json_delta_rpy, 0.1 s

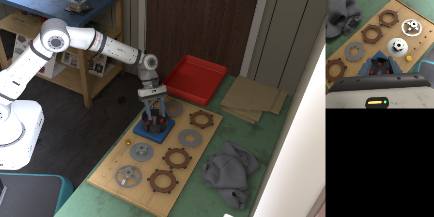R 701 34 130, 21 -51 -83, -93 -37 -1, 50. Base. Camera 683 -1056 1188, 3 73 -68, 100 1 5

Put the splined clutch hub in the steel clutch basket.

{"arm": {"position": {"x": -5.2, "y": -8.5, "z": -1.3}, "rotation": {"roll": -1.0, "pitch": -0.7, "yaw": 3.5}, "grip": 0.62}}
